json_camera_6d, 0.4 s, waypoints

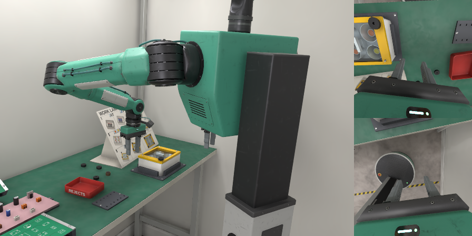R 146 117 1434, -6 97 24, 49 -19 85, 56. L -198 148 1434, -5 97 25, -66 15 -73, 42. Base. Camera 635, 6 -97 -24
{"right": {"position": [0.146, 0.117, 1.434], "rotation": [-0.871, -0.169, 0.461, 0.487, -0.185, 0.853], "gripper": 0.056}, "left": {"position": [-0.198, 0.148, 1.434], "rotation": [0.747, 0.201, -0.633, -0.662, 0.152, -0.734], "gripper": 0.042}, "base": [0.000, 0.000, 0.000]}

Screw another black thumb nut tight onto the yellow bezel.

{"right": {"position": [0.146, 0.117, 1.434], "rotation": [-0.871, -0.168, 0.461, 0.488, -0.187, 0.853], "gripper": 0.056}, "left": {"position": [-0.270, 0.176, 1.422], "rotation": [0.971, 0.108, -0.212, -0.232, 0.228, -0.946], "gripper": 0.042}, "base": [0.000, 0.000, 0.000]}
